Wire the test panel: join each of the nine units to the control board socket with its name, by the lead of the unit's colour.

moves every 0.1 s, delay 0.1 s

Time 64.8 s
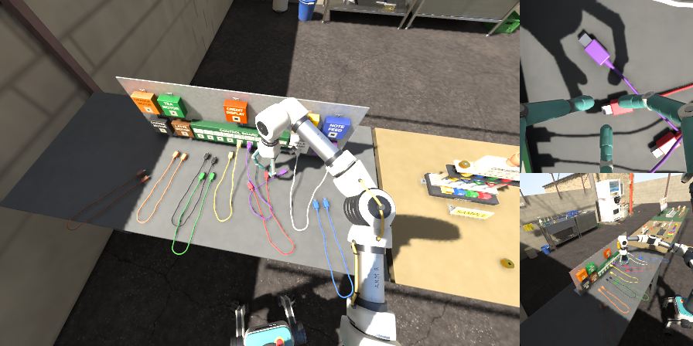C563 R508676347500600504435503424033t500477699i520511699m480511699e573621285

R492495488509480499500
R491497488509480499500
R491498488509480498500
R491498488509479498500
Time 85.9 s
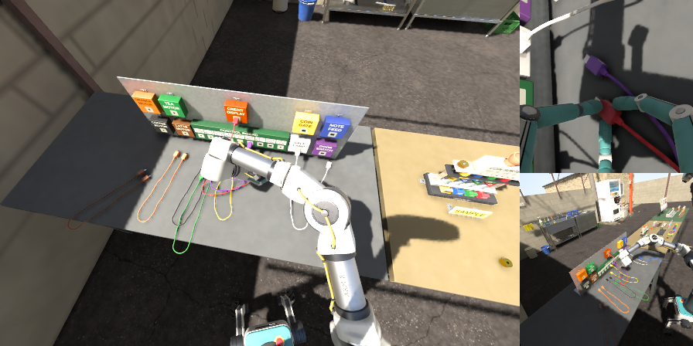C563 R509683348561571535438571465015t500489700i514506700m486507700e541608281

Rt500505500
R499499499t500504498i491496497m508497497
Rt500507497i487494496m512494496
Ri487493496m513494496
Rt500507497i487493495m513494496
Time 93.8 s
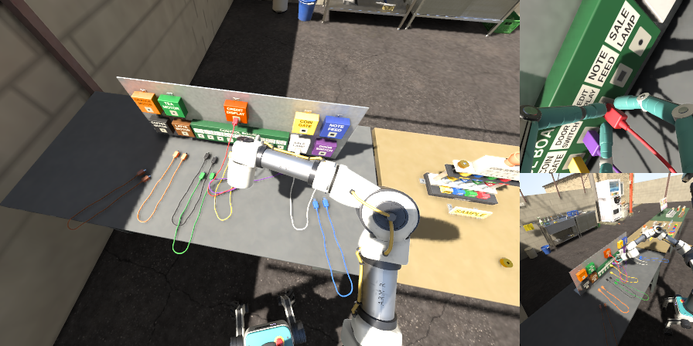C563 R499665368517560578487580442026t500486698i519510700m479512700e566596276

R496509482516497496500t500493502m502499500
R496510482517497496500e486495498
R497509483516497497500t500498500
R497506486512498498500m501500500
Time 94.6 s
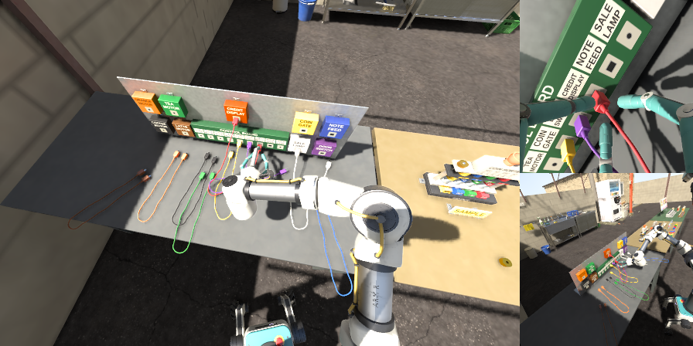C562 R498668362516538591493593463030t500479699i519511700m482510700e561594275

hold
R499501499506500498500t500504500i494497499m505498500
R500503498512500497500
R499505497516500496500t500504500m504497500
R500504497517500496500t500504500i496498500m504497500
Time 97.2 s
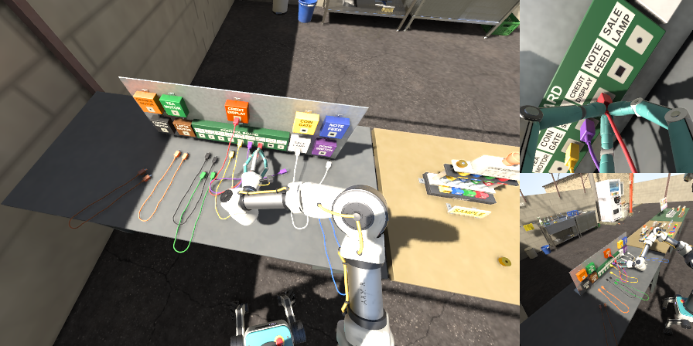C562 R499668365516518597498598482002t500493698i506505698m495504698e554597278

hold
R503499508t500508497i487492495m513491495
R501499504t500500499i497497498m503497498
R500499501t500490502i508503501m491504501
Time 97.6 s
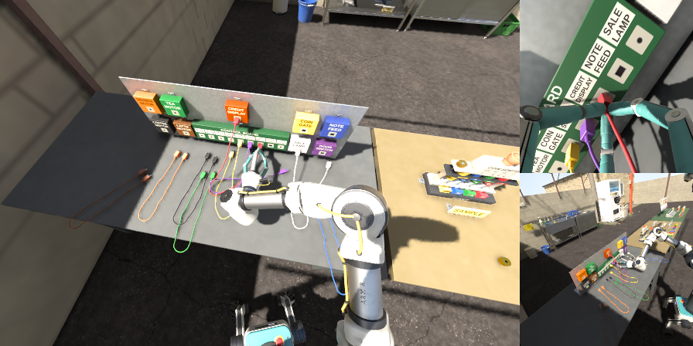C562 R499668365516518597498598483002t500492698i506505698m495504698e554597278

R500499499t500487502i512506501m487506501
R500498499t500486502i513506502m486507502
R499497497500501500500i509505501m488506501
R496490494498505502500t500499500i502501500m493504501
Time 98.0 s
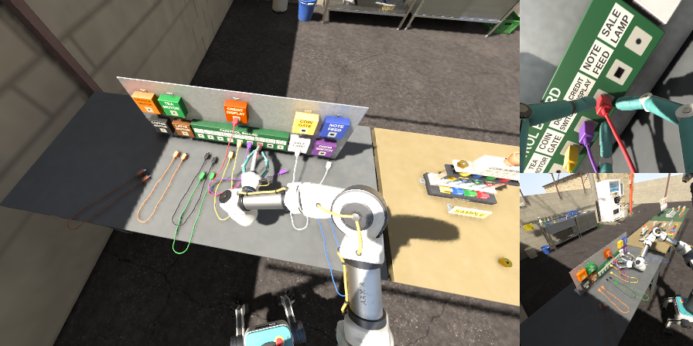C562 R499668364517517597498598483031t500478699i519511699m481511699e553597277

R495484490496509504500m495503501
R496478487493514506500m498501501
R500476484492516506500
R506479482491518507500m501499500
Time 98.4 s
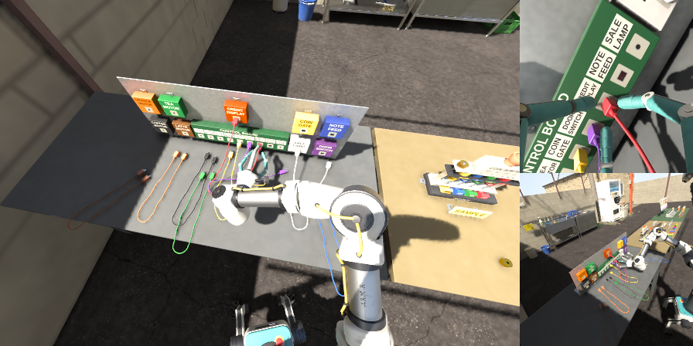C562 R499663360528525593490597477034t500479699i519511699m477513700e551595276

R513485482491518507500m503498499
R518491483491519508500m504498499
R522495484491519508500e502501501
R522497484491519507500m502499500e504503502
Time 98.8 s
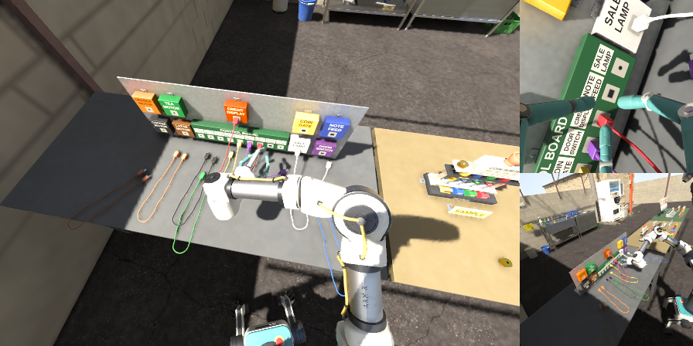C562 R505660354544537582476593471031t500479699i519511699m480511699e551594275

R523498485491518507500e505504503
R523498486491518507500
R524500487491519507500
R523504487491519507500
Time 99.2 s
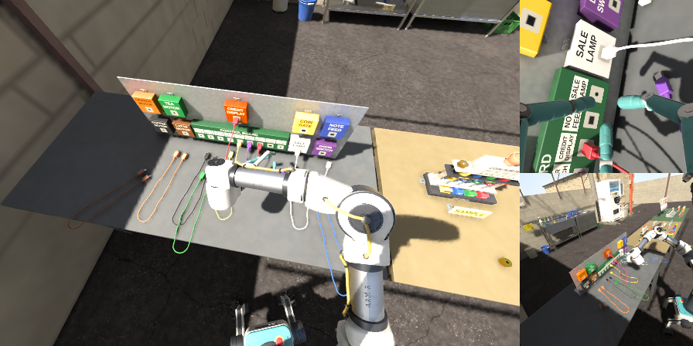C562 R514661349556549566462587468030t500479699i519511699m481511699e554595276

R521509489491519507500
R517516492491519508500
R512521496491519507500e494516510
R507525499491518507500e487518509
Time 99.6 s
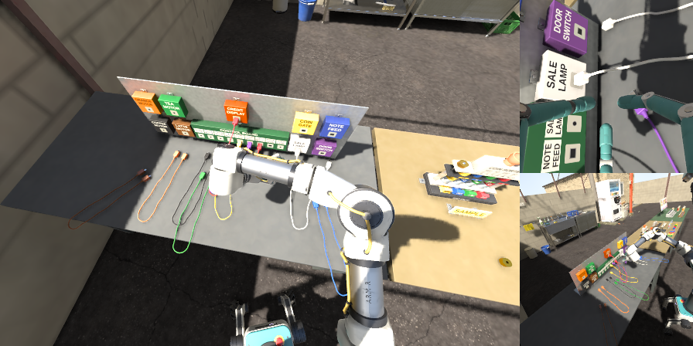C562 R521666345564561547447579469030t500479699i519511699m481511699e555599279

R503526502492518507500e483518508
R501522502493515506500e486522510
R501518502494513505500e491522509
R501511501e493516507
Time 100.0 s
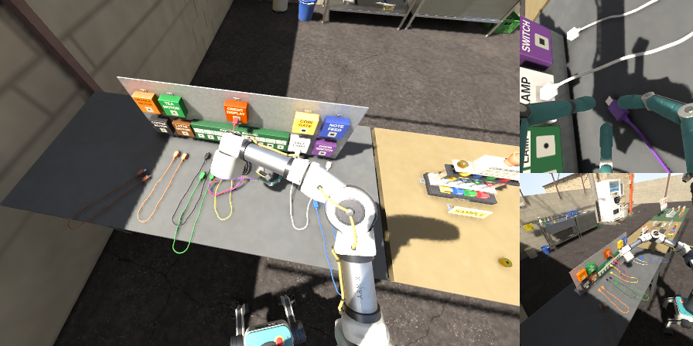C562 R522675345567569529437572473030t500479699i519511699m481511699e550605281

hold
hold
R499498498
hold
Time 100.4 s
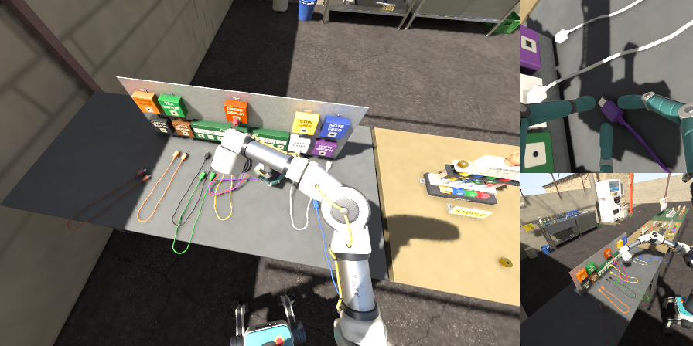C562 R522676344567570526435571474030t500479699i519511699m481511699e550606281

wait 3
R500498499
hold
hold
R503502503500502501500
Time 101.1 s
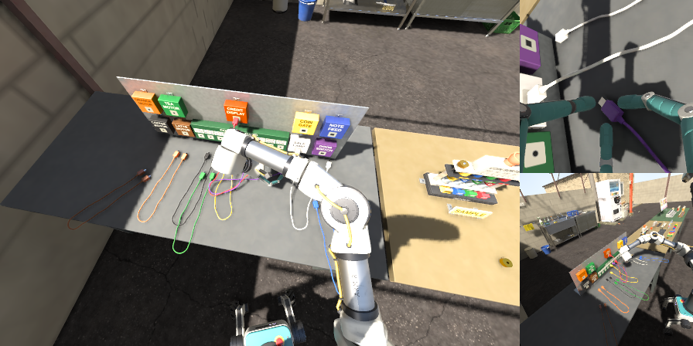C563 R522676344567570526435571474030t500479699i519511699m481511699e550606281

R506506507500503501500
R508512509500503501500
R507515507500502501500
R504514504
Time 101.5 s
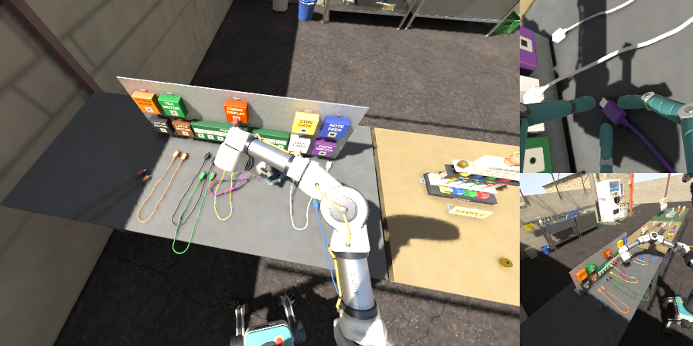C563 R525680347567571524433571476030t500479699i519511699m481511699e550608282

R502511501
R500507499
hold
hold
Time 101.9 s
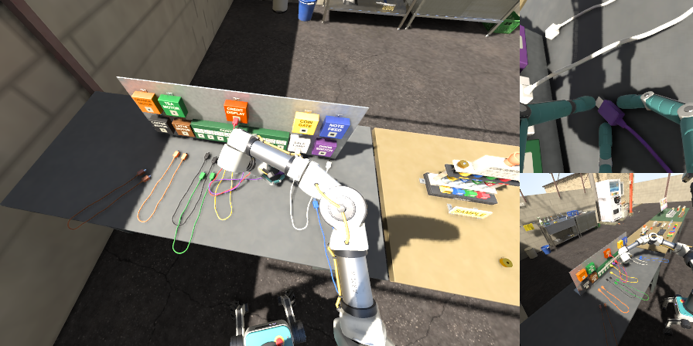C562 R525683348566571524433570476029t500479699i518509699m481509699e551610283

Ri500502501
R500500499m501503500
Rm501504501
Rt500505500i496500501m505500501
hold
Rt500505500i495499500m505499500
Rt500505500i495499500m505499500
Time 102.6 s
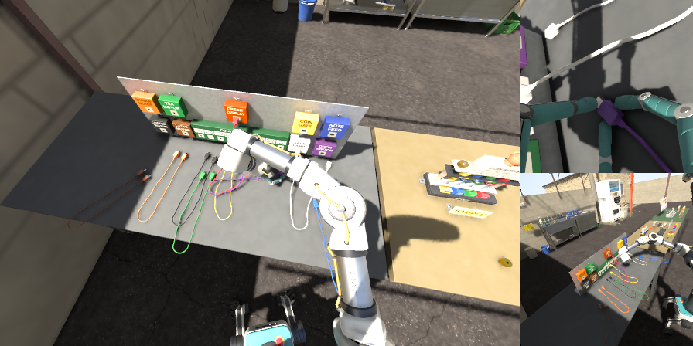C562 R525683348566571523433570476020t500483699i515507699m485507700e551610283

Rt500505500i495499500m505499500
Rt500505500i500501500m501501500
Rt500505500
Rt500505500
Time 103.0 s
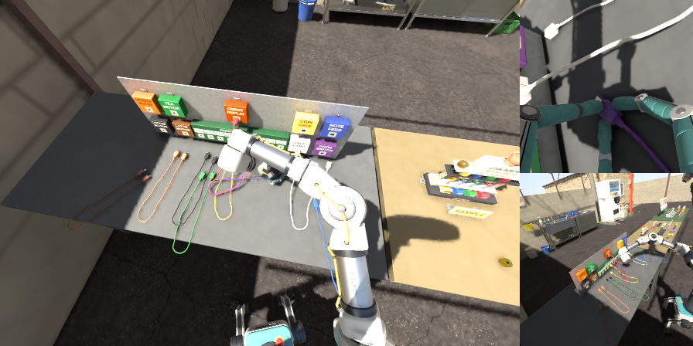C562 R525683348566571523433570476015t500490700i515507700m486506700e551610283

Rt500503499i493498498m507498498
Rt500507496i486494495m514493495
Rt500505497i488495496m512494496
Rt500506498i488495497m513495496
Rt500506498i487495496m514495495
Rt500507497i485494495m516494494
Rt500508497i484493494m517493494
Rt500509497i482493493m518493493
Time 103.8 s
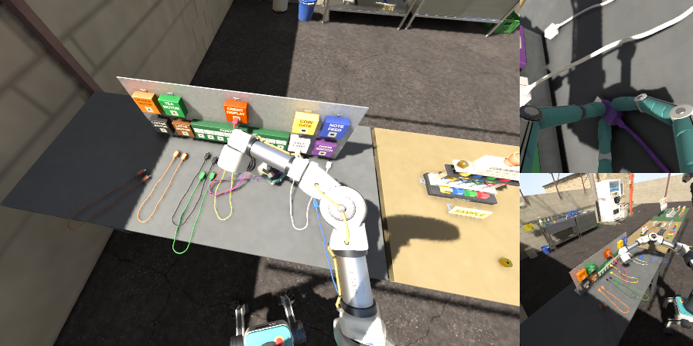C563 R525683348566571523433570476011t500493698i513506699m487505699e551610283

R499494499t500509497i481492492m520492492
R499485499t500510497i479492492m521491492
R499475498501497500500t500510496i478491491m523491491
R500467497502490499500t500511496i476490490m525490490
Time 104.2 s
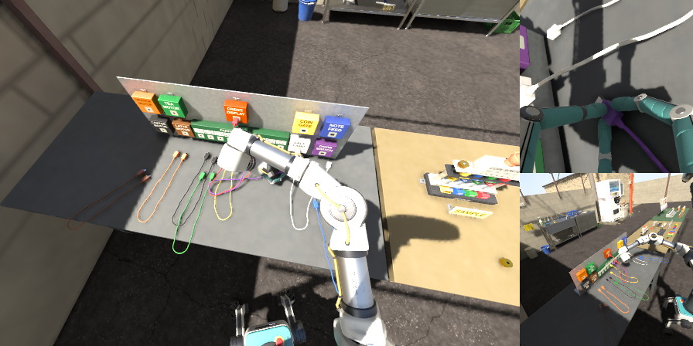C563 R525680347566571524433570476009t500494697i513505699m487505699e551608282

R502464495502483499500i475489489m526489489
R505462495502479498500
R510465495502477498500i474490489m526490489
R517469494502477498500
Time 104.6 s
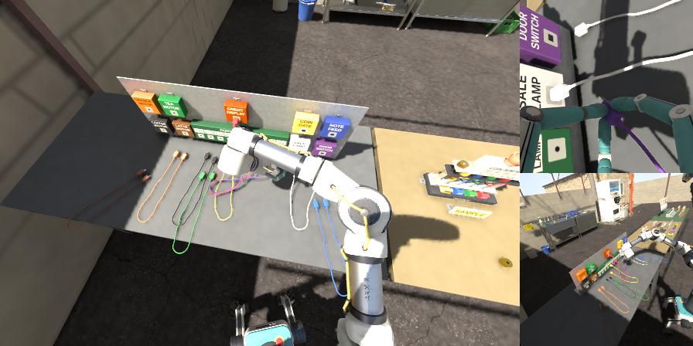C563 R526668348560569539441572464009t500495697i513505699m488505699e560598278

R525476493502477498500
R532484491502478498500
R536491491502478498500i474490489m527491489
R538496491502478498500
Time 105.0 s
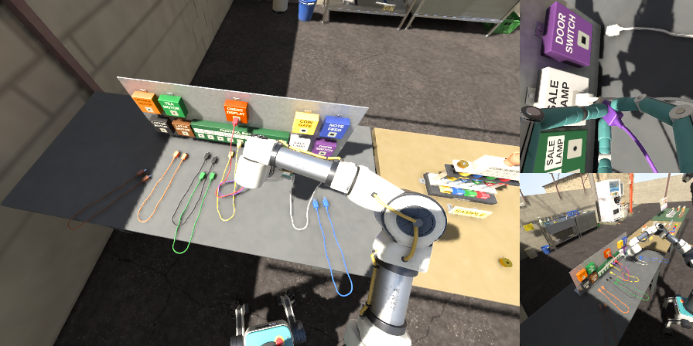C562 R535662347549567556454574452009t500495697i513506699m488505699e580593272

R539498491502478498500e572511478
R538499491502478498500t500509497i474491489m526492489e575523478
R538500491502478498500e578534476
R539501492502478498500e576542473
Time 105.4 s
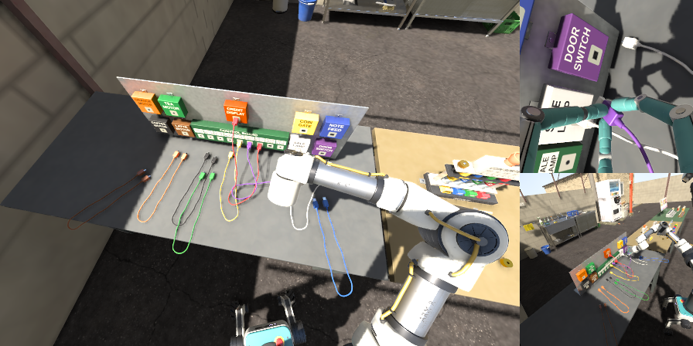C562 R547661345534564568469576443008t500495697i513506699m488506699e604597264

R539501493502477498500e576548466
R539502495502477498500t500508497i474492489m527492489e572553461
R535504501502481498500e557551466
R530506510e538542477
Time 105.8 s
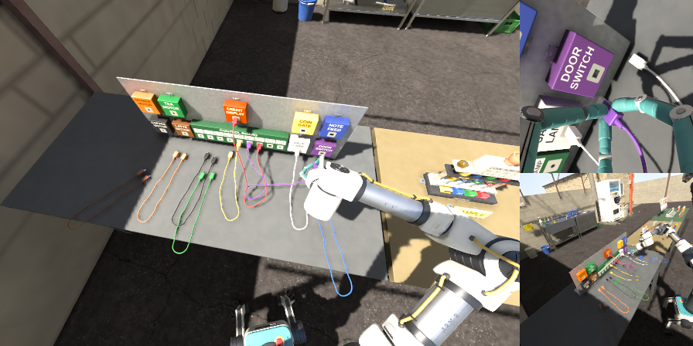C562 R558663344517562576486578439009t500495697i513506699m488506699e627614252

R521506517501495499500e519526489
R512506520e506514499
R505503516e500504502
hold
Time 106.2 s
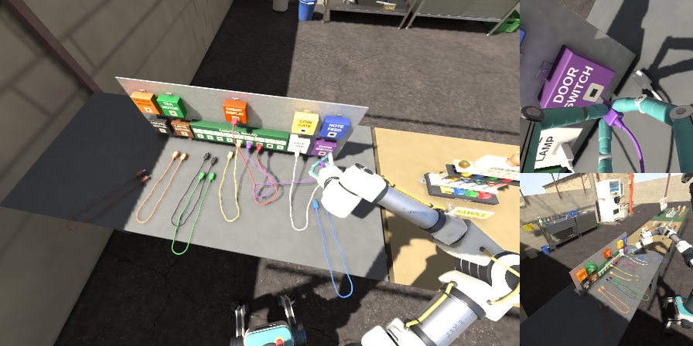C563 R564664350514562577489579439009t500495697i513506699m488506699e631619250

Rt500507498i473492489m528493489
R499500500
hold
Rt500506498
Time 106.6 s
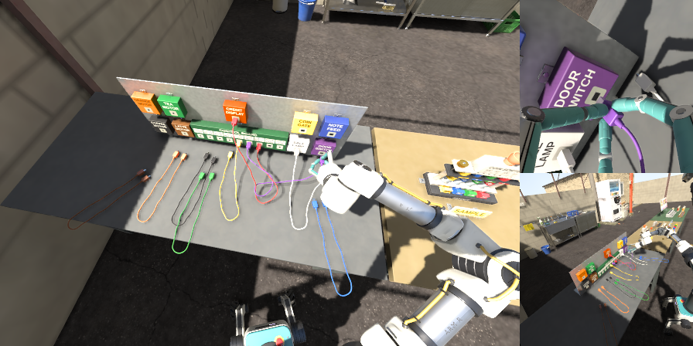C562 R564665352514562577489579439009t500495697i513506699m488506699e631619250

Rm528493488
hold
R499498500500499500500
R500498503498497500500
R500498505498496500500t500505498m529493488
R501498506498497500500
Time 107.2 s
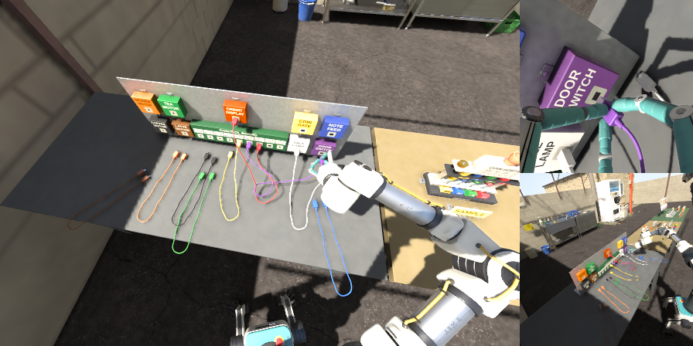C562 R564665352512563577490578438009t500495697i513506699m488506699e631620250

R500499505t500505499i472493489
R500499505m529494488
R501499505
R501498505
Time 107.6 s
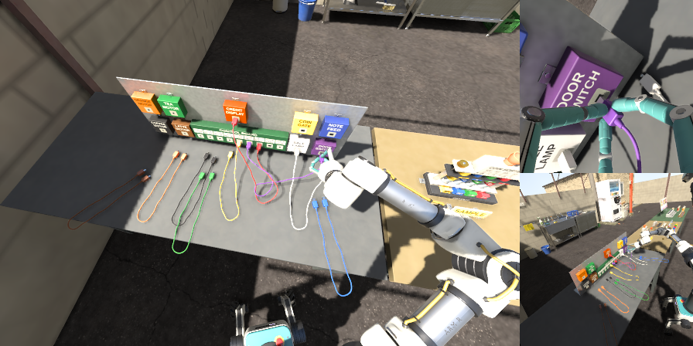C562 R564665354511564576491577437009t500495698i512507699m488506699e631620251

R501498505
R501498505
R501499506t500504499
R501499507
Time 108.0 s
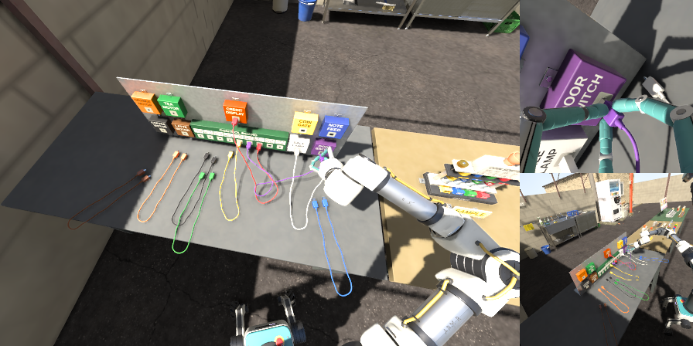C562 R565665356511564576491577437009t500496698i512507699m488507699e631620251

R501499507i472492488
R502499508t500503499
R502499508
Ri472491488
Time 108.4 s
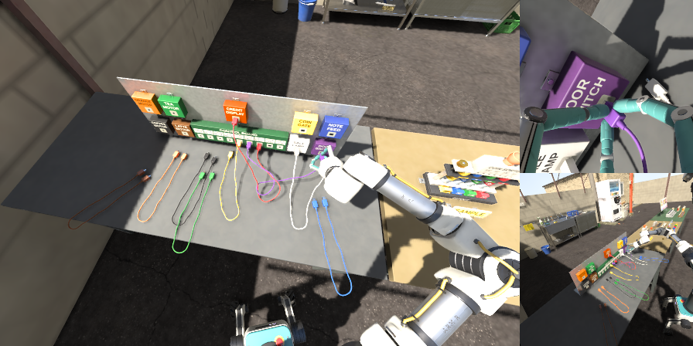C562 R565666358511564576491577437009t500498697i512509699m488509699e631621252

hold
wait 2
R500499501t500501500i485495495m515495495
R499499500t500499500i500500501m500500501
R499498499i501500500m499500500
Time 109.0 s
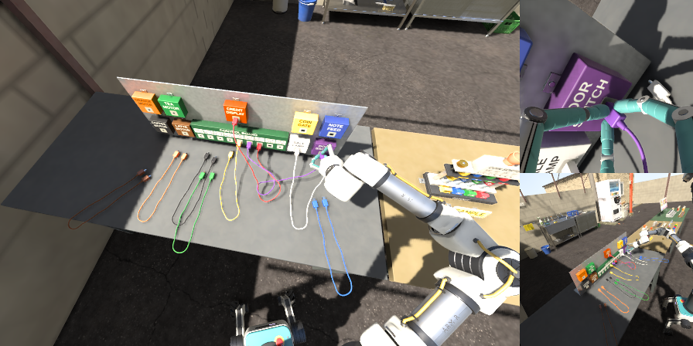C562 R565665359511564576491577437010t500497697i513510699m487509700e631620252

Rt500498500i501501500m499501500
Rt500497500i501501499m499501499
R499497498t500497500i502501499m499501499
R498491494500502500500t500487501i507503500m494504499
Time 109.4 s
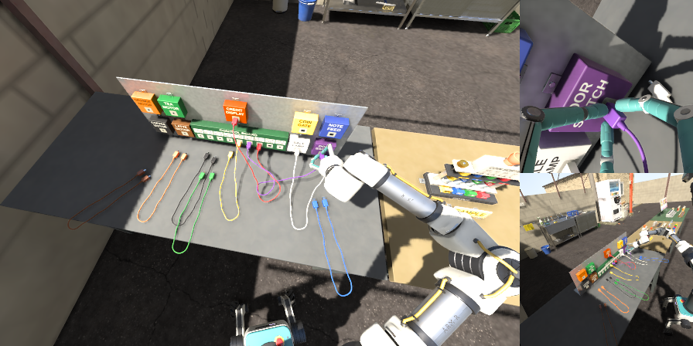C562 R565665358511564576491577437016t500494697i515511699m484510700e630620252

R499483489501504500500t500486502m494503500
R508478484502507500500i503501501m496501501
R522480482503510499500t500492501i499499500m500499500
R538493485503512499500t500497501i498498500m503498500e514505483
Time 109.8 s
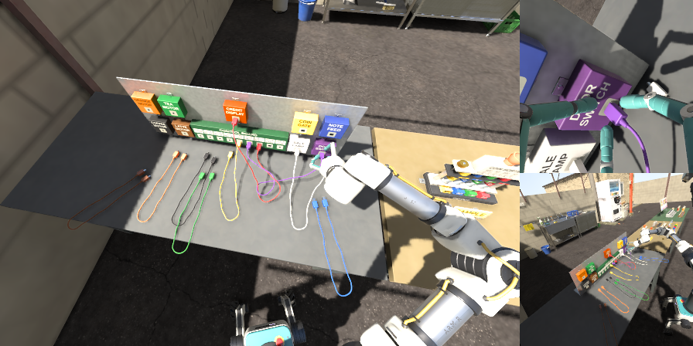C562 R568660355516562577487578439032t500480699i520513700m479512700e631619250

R548508490503513500500
R543526495502510500500
R531537498501507500500
R516541500
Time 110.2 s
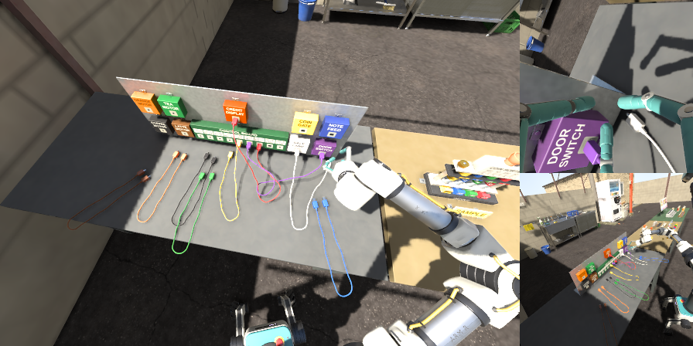C562 R583665352525560576480580443030t500478700i519511699m482511699e636624244

R506538501
R497528502
R490519503e494501510
R483509505e488495515
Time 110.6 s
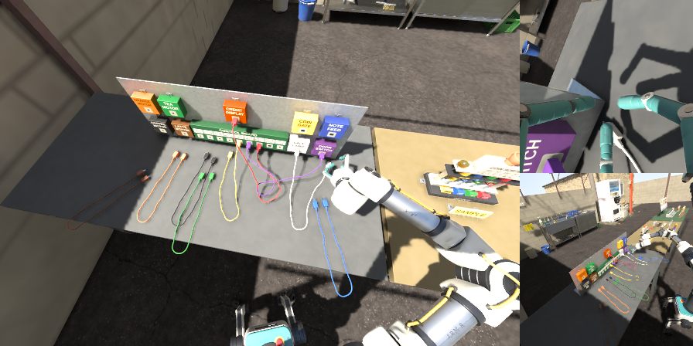C562 R583677353526560576479580443030t500478700i519511699m482511699e636627245

R479503507e485491518
R479500507
R482499505
R488499503
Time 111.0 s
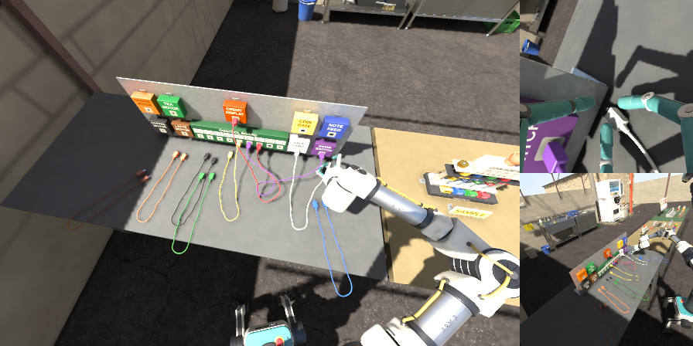C562 R577678355526560575480580443030t500478700i519511699m482511699e632624251

hold
hold
hold
R500504499
R501509500500501499500
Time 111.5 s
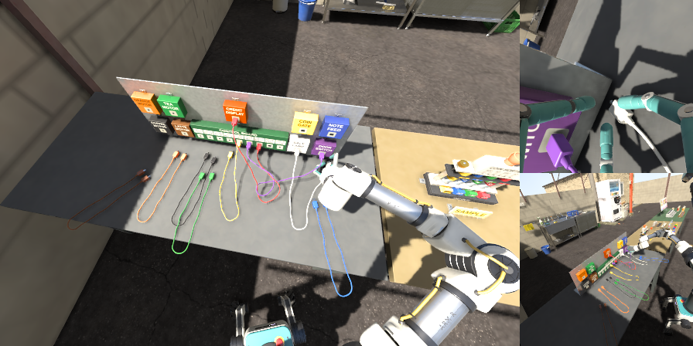C562 R576678356526560575480580443030t500478700i519511699m482511699e631624252

R502513500
R501512500
hold
hold
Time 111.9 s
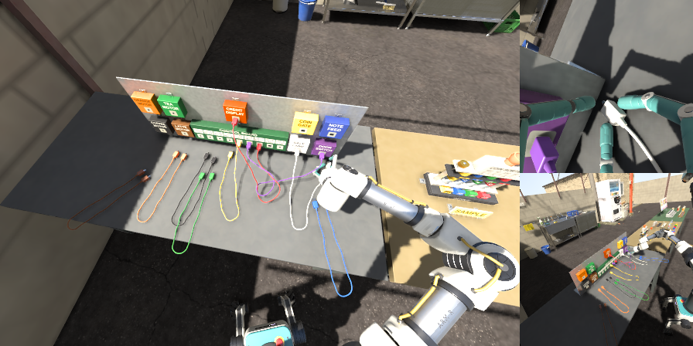C562 R576682356527560575480580444029t500478700i519510699m482510699e631625253

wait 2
Rt500504500i498501501m502500501
Rt500506500i496499501m504499501
Rt500506499m505499500
Rt500506500i495499500m506498500
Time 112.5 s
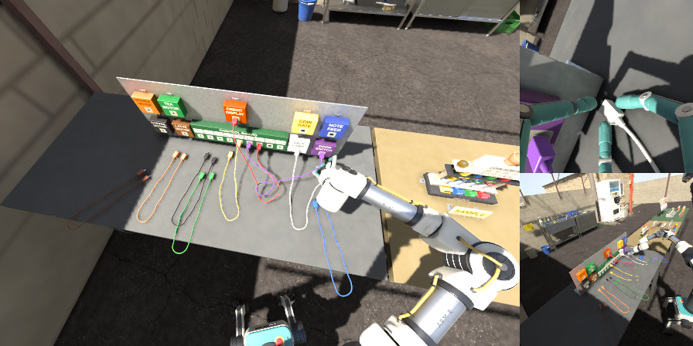C562 R576683356527560575480580444022t500483700i516508700m485508700e631625253

Rt500505500i495498500m506498500
Rt500505500i499501500m501501500
Rt500505500
Rt500505500
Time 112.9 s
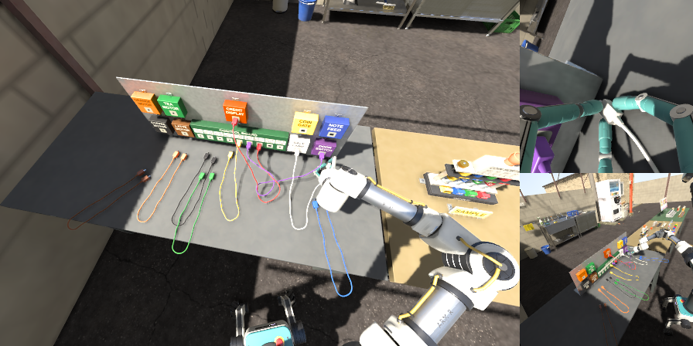C562 R576683356527560575480580443015t500490699i515507700m487506700e631625253

Rt500505500
Rt500503499i493498498m506497498
Rt500509495i485492494m515492494
Rt500515493i477488490m523487490
Rt500516493i476488490m524488490
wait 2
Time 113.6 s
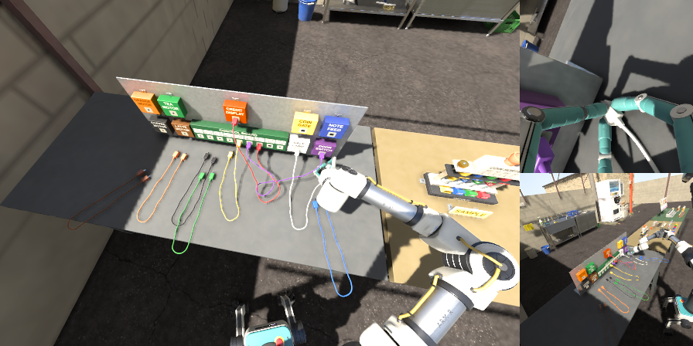C562 R576683356527560575480580444009t500495698i513506699m488505699e631625253

Rm524489490
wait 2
R500497499
R504491497
R509483492
R514472482
R515464470501499500500t500512495i475489490m525490489
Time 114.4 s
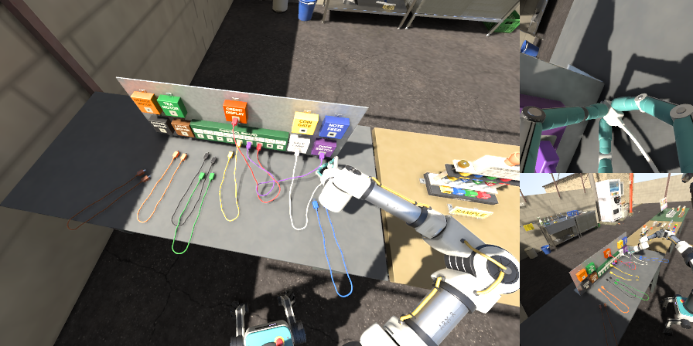C562 R579679354527560575480580443008t500496697i513506699m488505699e633625250

R508456461502497500500e520500469
R494453458503496499500
R470461470503495499500
R448475486503496499500
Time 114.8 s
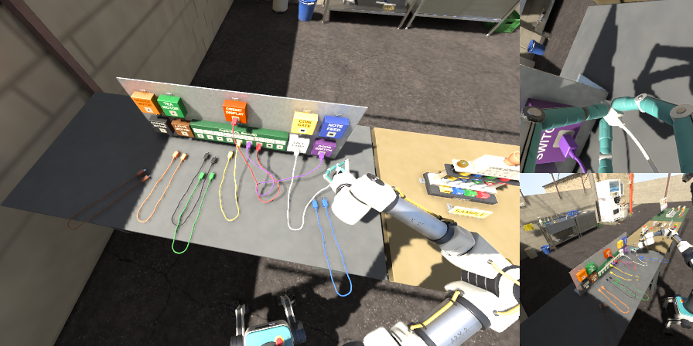C562 R578665343524558578482582445008t500496697i513506699m488506699e638624242

R433490502503496499500e463473541
R427496509503496499500t500511496i474490489e454470546
R427498511503495499500e451475545
R427499511503495499500e448479543
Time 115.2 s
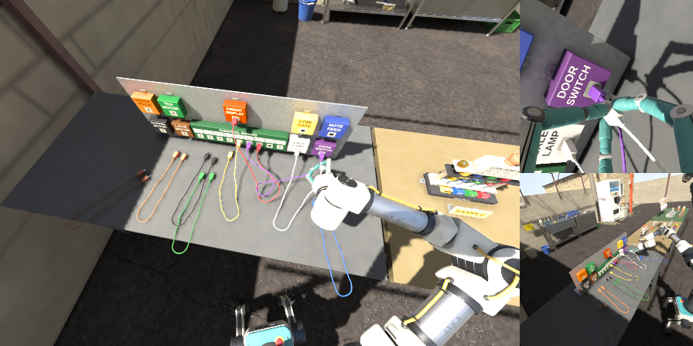C562 R556662344521555581486584447008t500496697i513506699m488506699e624614256

R427499511503495499500e447484540
R428500511503495499500e444487538
R432500512503495499500e446491534
R439499513503495500500i474491489m526490489e453494527
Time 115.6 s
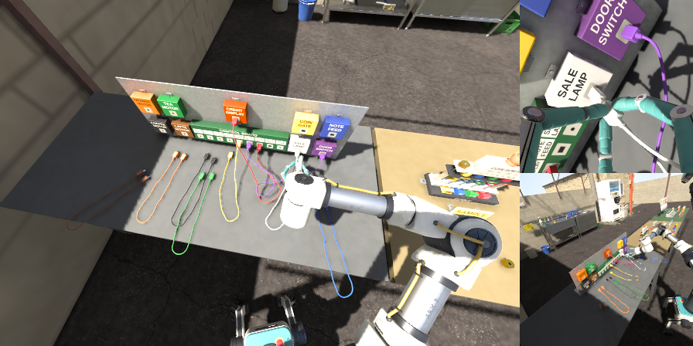C563 R532662348518552584490585449008t500496697i513506699m488506699e605608268

R455501517503496500500
R471506524
R487507526t500510497i474491490m525491490
R496505522
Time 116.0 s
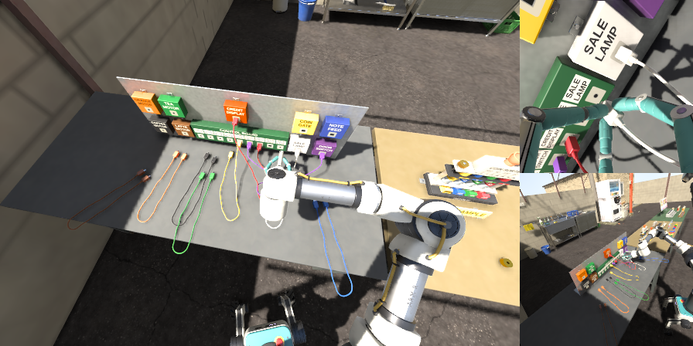C563 R520664356515550585491587451008t500496697i513506699m488506699e595608275

R500503513
Rm526491489
hold
hold
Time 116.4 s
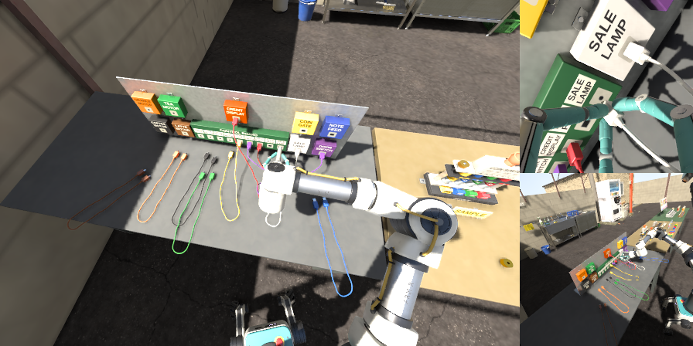C563 R520665359515550585491587451008t500496698i513507699m488506699e594610276

hold
R500500502499501501500
R501500506498502502500
R501500508
R500500507
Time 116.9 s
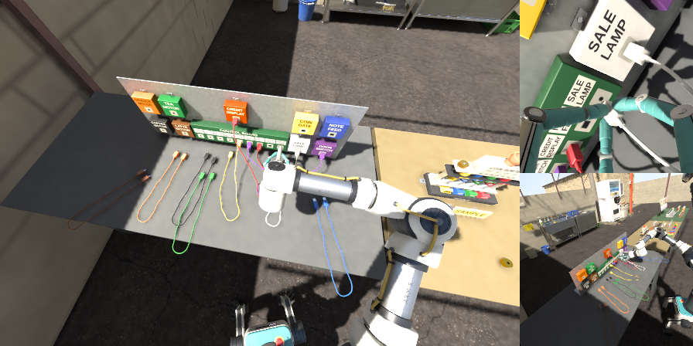C562 R520665360515551585490586450008t500496698i513507699m488506699e594610276

R500499505
R500499504t500509497i473492489m526492489
R500498504
R501498504
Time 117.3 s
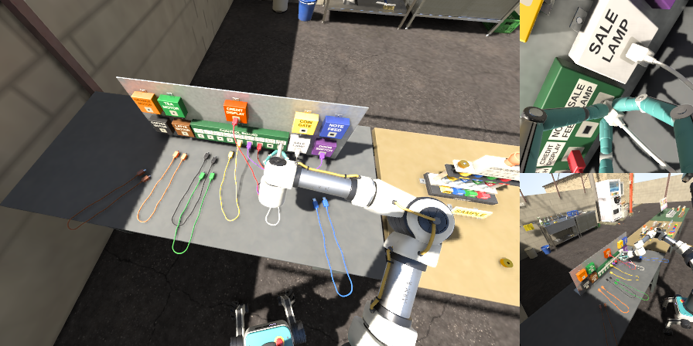C562 R521665363515552584489585449008t500497698i513507699m488507699e594611276

R501498504500500500500
R502499505
hold
hold
